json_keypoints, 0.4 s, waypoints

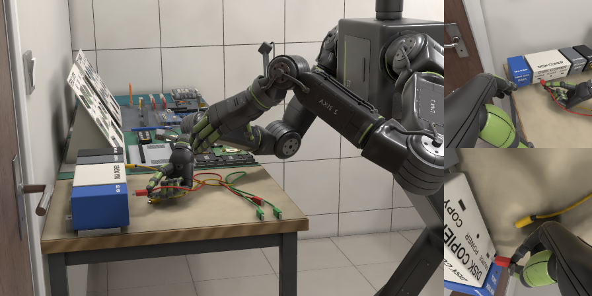R 609 34 50, 65 75 -7, -10 -1 -100, 0, tips 16 39 125, 17 56 125, 7 45 62, -10 43 56, -22 42 50. L 466 188 202, 1 -58 -82, -100 -2 0, 96, tips 15 12 123, 21 -106 124, 4 -106 125, -13 -107 122, -28 -104 102. Base. Camera 688 1448 515, -17 -95 -25, -98 18 -2
{"right": {"points": [530.9, -56.6, 58.2, 610.4, 33.9, 59.8, 608.4, 33.7, 39.9], "thumb": [16.0, 38.6, 124.5], "index": [16.9, 55.5, 125.5], "middle": [6.6, 44.9, 62.3], "ring": [-10.0, 43.3, 55.7], "little": [-22.1, 41.7, 50.5]}, "left": {"points": [464.9, 257.5, 300.2, 408.1, 187.4, 202.1, 524.1, 189.4, 202.2], "thumb": [15.0, 12.0, 123.1], "index": [21.1, -105.6, 124.2], "middle": [4.0, -106.2, 125.3], "ring": [-12.6, -106.9, 121.5], "little": [-28.2, -104.4, 102.2]}, "base": [0.0, 0.0, 0.000]}

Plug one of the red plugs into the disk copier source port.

{"right": {"points": [536.1, -54.1, 52.0, 615.3, 36.5, 53.7, 613.4, 36.4, 33.8], "thumb": [16.2, 48.1, 121.2], "index": [18.2, 46.0, 122.2], "middle": [6.6, 44.9, 62.9], "ring": [-10.1, 43.5, 55.6], "little": [-21.8, 41.7, 50.3]}, "left": {"points": [464.9, 258.0, 299.6, 408.3, 187.1, 201.9, 524.3, 189.1, 202.2]}, "base": [0.1, -0.2, 0.000]}
